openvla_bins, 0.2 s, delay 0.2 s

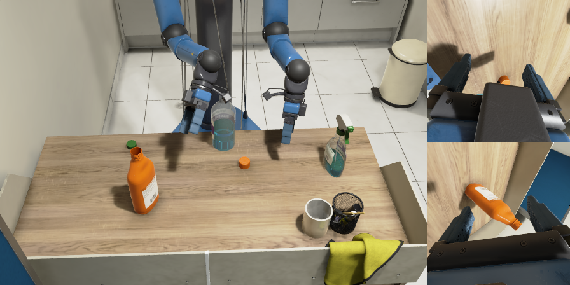R -77 -40 1376, -28 96 -8, 35 2 -94, 94. L 252 -28 1516, -7 90 42, -27 39 -88, 94. Camera 1169, -2 -70 -71

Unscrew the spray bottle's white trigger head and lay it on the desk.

165 117 124 135 171 109 255 151 118 127 101 179 140 254
